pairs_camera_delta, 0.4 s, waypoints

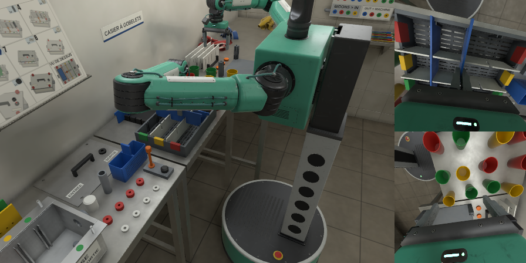R 96 -436 1386, 4 79 61, -90 -23 36, 110. L -74 -86 1207, 4 79 61, -43 56 -70, 3. Base. Camera 1618, -4 -79 -61

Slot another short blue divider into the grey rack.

R: position x=+0 y=+0 z=+0 | L: position x=+0 y=+8 z=+6 grip=-3 | base forward=+0 left=+0 turn_left=+0.0
